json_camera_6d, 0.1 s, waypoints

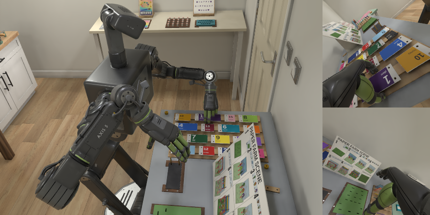R 20 127 876, 7 78 63, 95 13 -27, 96, tips 15 -12 123, 21 106 124, 4 106 125, -13 107 122, -28 104 102. L 253 52 1581, 7 78 62, 13 -62 77, 65, tips 15 -7 124, 23 -87 125, 7 -87 125, -10 -41 66, -22 -39 60. Base. Camera 1069, -7 -78 -63
{"right": {"position": [0.020, 0.127, 0.876], "rotation": [0.295, -0.616, 0.730, 0.953, 0.132, -0.274], "gripper": 0.096, "thumb": [0.015, -0.012, 0.123], "index": [0.021, 0.106, 0.124], "middle": [0.004, 0.106, 0.125], "ring": [-0.013, 0.107, 0.122], "little": [-0.028, 0.104, 0.102]}, "left": {"position": [0.253, 0.052, 1.581], "rotation": [-0.989, -0.023, 0.145, 0.128, -0.624, 0.771], "gripper": 0.065, "thumb": [0.015, -0.007, 0.124], "index": [0.023, -0.087, 0.125], "middle": [0.007, -0.087, 0.125], "ring": [-0.010, -0.041, 0.066], "little": [-0.022, -0.039, 0.060]}, "base": [0.000, 0.000, 0.000]}

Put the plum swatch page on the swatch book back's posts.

{"right": {"position": [0.020, 0.127, 0.876], "rotation": [0.295, -0.616, 0.730, 0.953, 0.132, -0.274], "gripper": 0.096, "thumb": [0.015, -0.012, 0.123], "index": [0.021, 0.106, 0.124], "middle": [0.004, 0.106, 0.125], "ring": [-0.013, 0.107, 0.122], "little": [-0.028, 0.104, 0.102]}, "left": {"position": [0.252, 0.052, 1.581], "rotation": [-0.989, -0.023, 0.146, 0.128, -0.624, 0.771], "gripper": 0.054, "thumb": [0.015, -0.013, 0.124], "index": [0.023, -0.081, 0.125], "middle": [0.007, -0.082, 0.125], "ring": [-0.010, -0.041, 0.066], "little": [-0.021, -0.039, 0.059]}, "base": [0.000, 0.000, 0.000]}
